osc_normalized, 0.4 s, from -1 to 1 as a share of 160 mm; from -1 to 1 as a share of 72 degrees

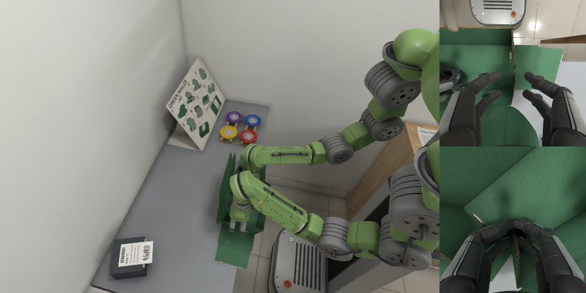R 456 -50 16, 11 4 -99, 55 83 10, 0, tips 18 -4 143, 18 5 144, -18 7 146, -18 -5 145. L 442 127 95, 1 0 -100, 1 100 0, 38, tips 18 27 146, 18 -27 146, -18 -27 146, -18 27 147. Base. Camera 401 540 1016, 17 -62 -77, -97 -25 -1

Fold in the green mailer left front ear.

[0.000, 0.000, 0.000, 0.000, 0.000, 0.000, 1.00, 0.000, 0.000, 0.000, 0.000, 0.000, 0.000, 0.000, 0.000, 0.000, 0.000, 0.000, 0.000, 0.005, 0.001, -0.236, 0.000, 0.000, 0.000, 0.60, 0.000, -0.028, 0.000, 0.000, 0.026, 0.000, 0.000, 0.032, 0.000, 0.000, -0.027, 0.000, 0.000, 0.000, 0.000]
